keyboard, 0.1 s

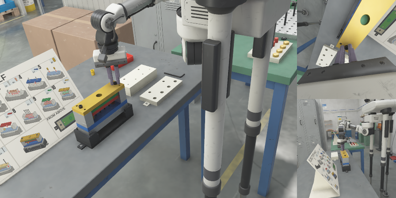R -177 538 934, 0 100 0, -99 0 -11, 12. Base. Camera 698, -6 56 83, 99 10 0

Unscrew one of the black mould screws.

> q13 x12
